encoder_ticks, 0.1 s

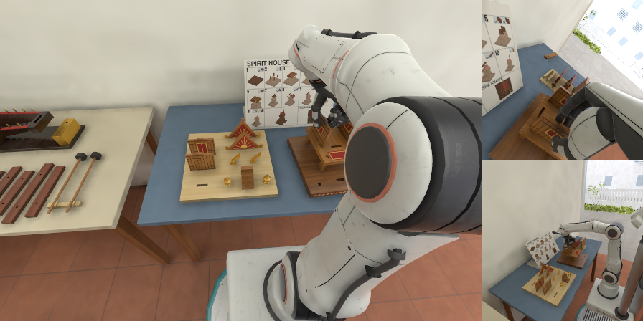R joints 6 0 105 -63 84 66, 534 -182 164, -1 0 -100, 9 -100 0, 24, tips 21 44 176, 33 88 178, 8 89 177, -14 57 92, -31 56 82. Torso joints 354. Base. Head -4 51. Camera 17 151 615, 63 -4 -78, -7 -100 0
2122,2050,3247,1329,3009,2794,24,21,44,176,33,88,178,8,89,177,-14,57,92,-31,56,82,354,0,0,2048,2003,2627

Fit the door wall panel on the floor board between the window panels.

2122,2050,3246,1329,3009,2794,23,21,45,176,33,89,178,8,89,177,-14,57,94,-30,55,84,354,0,0,2048,2003,2627
